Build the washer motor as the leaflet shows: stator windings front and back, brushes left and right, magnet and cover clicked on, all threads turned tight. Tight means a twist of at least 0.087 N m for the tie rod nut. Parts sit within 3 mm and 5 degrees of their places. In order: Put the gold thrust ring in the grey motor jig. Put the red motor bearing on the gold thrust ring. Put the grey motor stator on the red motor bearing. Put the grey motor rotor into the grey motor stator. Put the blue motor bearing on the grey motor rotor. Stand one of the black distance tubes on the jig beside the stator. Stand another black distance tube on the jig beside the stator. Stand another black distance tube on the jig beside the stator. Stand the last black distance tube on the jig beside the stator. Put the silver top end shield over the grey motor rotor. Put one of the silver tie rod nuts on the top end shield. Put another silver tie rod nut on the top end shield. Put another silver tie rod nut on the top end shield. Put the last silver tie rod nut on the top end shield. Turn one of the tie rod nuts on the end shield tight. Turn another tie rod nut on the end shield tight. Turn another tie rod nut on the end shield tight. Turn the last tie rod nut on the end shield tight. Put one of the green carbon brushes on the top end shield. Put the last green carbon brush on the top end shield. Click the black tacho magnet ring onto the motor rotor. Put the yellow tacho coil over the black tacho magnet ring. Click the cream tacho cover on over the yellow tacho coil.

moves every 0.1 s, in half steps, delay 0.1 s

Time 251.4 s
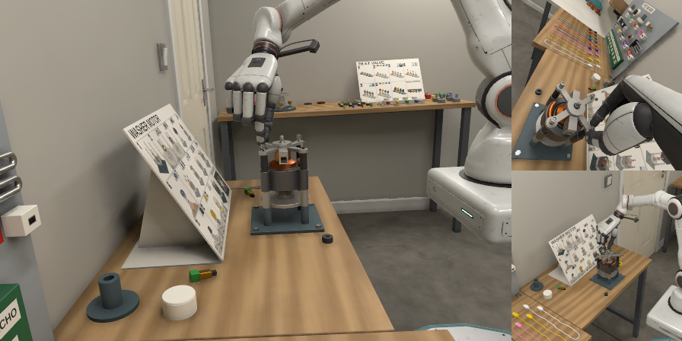C516 R500544479495600496463494407000t521549677i523580679m509562606r486557594l470556584e602447479

Rt503529489i505471487r500500496l501500496
Rm500500495r500500496l501501496
Rm500500495r500500496l501501496
Rt505524491i503475489r500500496
Rt506525491i503474488m501500496r500501496l500501497
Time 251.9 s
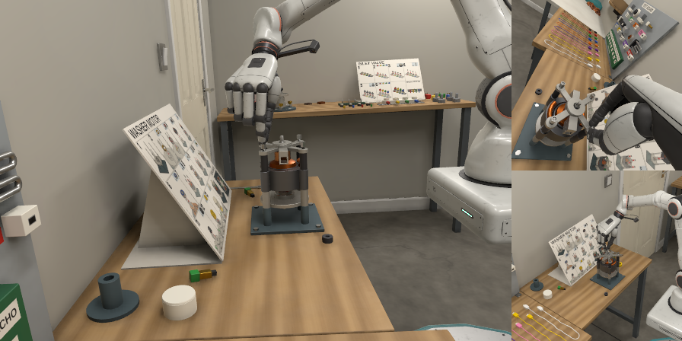C516 R500544479495600496463494407000t520553676i525577678m509562598r486557588l470557579e602447479

Rt506522492i498477490m501500496r500501496l500501497
Rt509526491i498473488m500500496r500501496l500501497
R499498502i505473488m500500496r499501496l500501497
R499498502500502500500t510527490m500501497r499501497
R500500500498520499500t510527490m500501497r499502498l500501498
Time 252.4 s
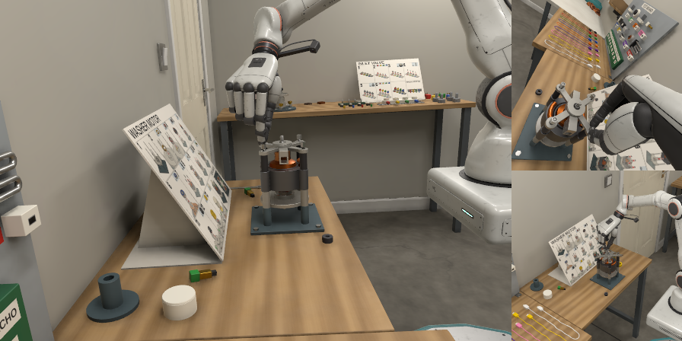C516 R500544479495600496463494407000t518553676i524577678m509562592r486558582l469558574e602447479

R502500501498542496500t509521493i501478491m500502498
R502500501498554499500t509516495i499484494m500502498r500502499l500501499
R502500501498558499500t510519494i501481493m500501499r500502499
R503500500498556499500t509522492i504479491
R503500500500556500500t509525491i505475489
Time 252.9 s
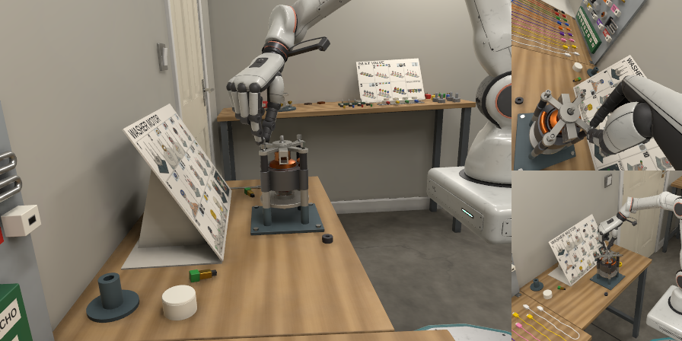C516 R500544479496600495431494428000t520553676i523578678m509564588r486561579l469560572e611443475

R503500500500556500500t509528489i505473488
R503500500498554499500
R504498498499536502500t510527489i501473487
Ri505474488
R503498500502502501500t511526491i504476490
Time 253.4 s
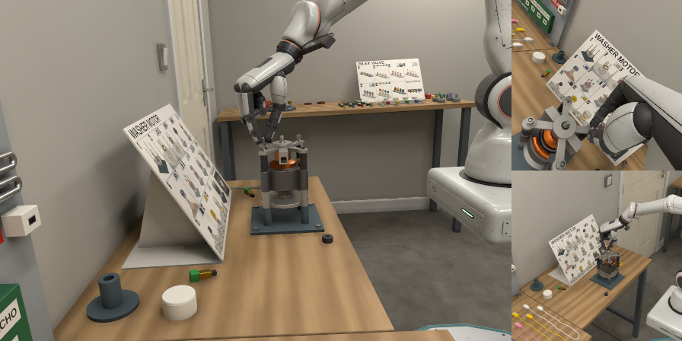C516 R500544480496600495406494467000t519553676i523577678m509564588r486561579l468560572e623441470

Rt511526490
Rt511528490i505474489
Rt509522492i504478491
Rt503509498i501492497
Rt500499500i500501500
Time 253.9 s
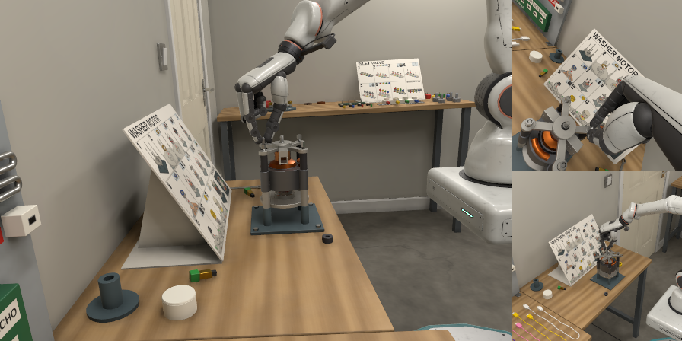C516 R500544480495600496405494468000t520553676i523577678m509564588r486561579l468560572e624440469

Rt500499500
Rt501498500i500501500
R500500500t501498500i500502500
Rt501495500i499506500m500499502r500499501l500499501
Rt502494500i499508499m500498507r500498506l501498505
Ri499505500m500496508r500498505l502496505
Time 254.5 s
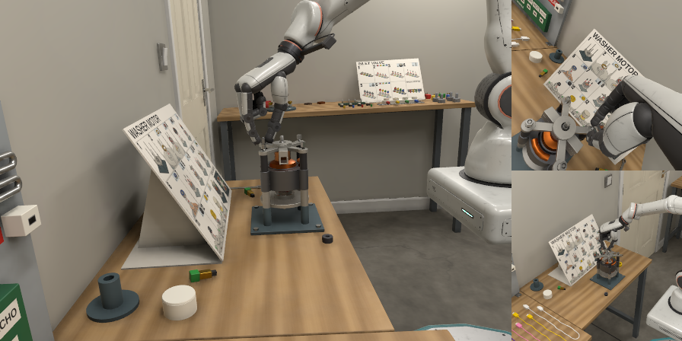C516 R500544480495600496405494468004t520547676i523583678m509564590r486560580l468559572e624440469

Rt501500500m499499509r500498509l501499506
Rr500500506l500499503
R502498501m500500504r500500505l500500502
R502498501500496500500m500500503r500500503l500500502
R502498501502476501500m500500503r500500503l501500502
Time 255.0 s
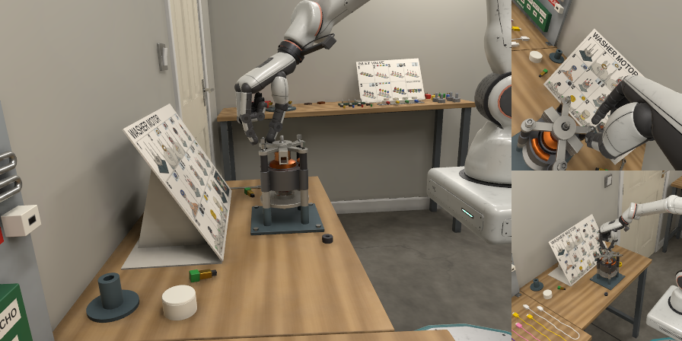C516 R500544480495600496406494468007t521546676i522587678m509561601r486558590l469557579e624440469

R503498500502452501500m500500503r500499502l501500502
R502498501503436502500m500500503r500499502l500500502
R500500500503428502500m500501503l500500502
R500500500502424501500l500500502
R502500501502424501500
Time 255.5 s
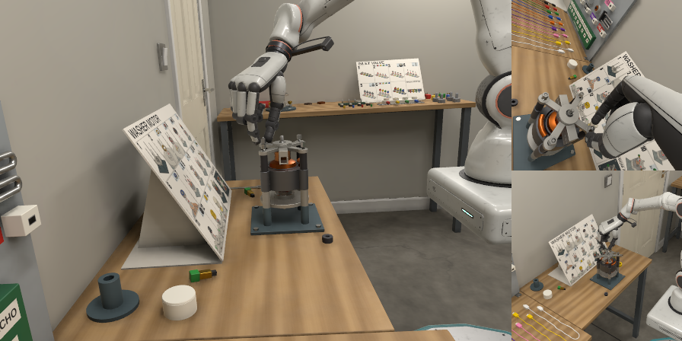C516 R500544479495600497434494425007t521546676i522586678m509562605r486557594l469557583e613443474

R502500501500440500500l501499501
R503502500498472499500l501499501
R503502500
hold
hold
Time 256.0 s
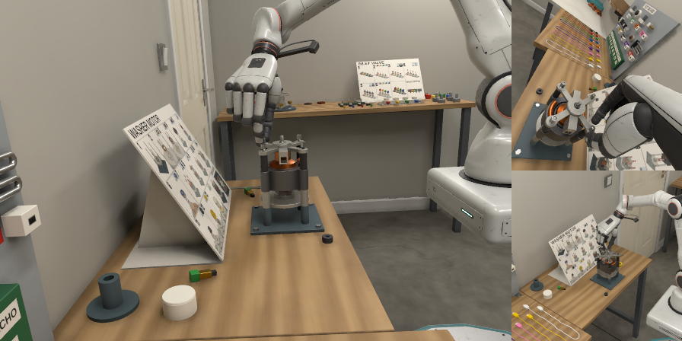C516 R500545479495600496464494407007t521546676i522586678m509562606r486557594l470556584e602447479

Rt501504500i501494500
hold
Rt500504501i500494500
Rt500499500i500494500
Rt500501500i500498500
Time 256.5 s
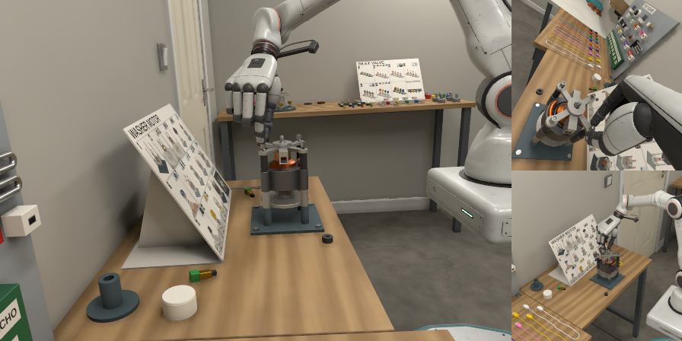C516 R500545479495600495464494407001t521549677i523581679m509562606r486557594l470556584e601447479

Rt500507498i501493497m500500498r500500498l500500499
Rt501509498i501493497m500500496r500500497l500500498
Rt501510497i502491497m500499495r500500496l500501497
Rm500500496r500501496l500501497
Rt501509498i502490497m500500497l501501497
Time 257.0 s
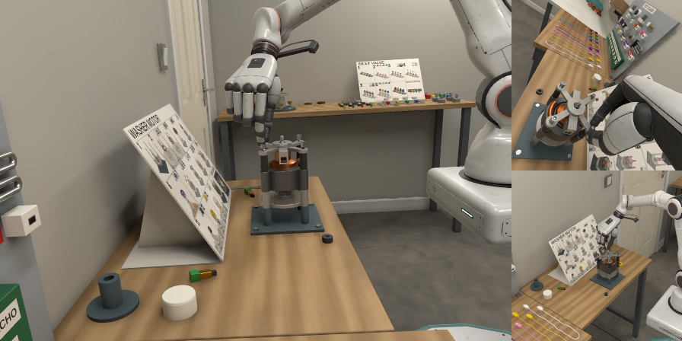C516 R500545479495600496464494407000t521551676i523579678m509562601r486557590l470556582e601447479

Rt501509498i501489497m500500497r500501498
Rt501511497i501488496r500501498
Ri502487496m500500498l500500499
R502498501500512500500t502513496i503486495r499500498l500500499
R502498501498536499500
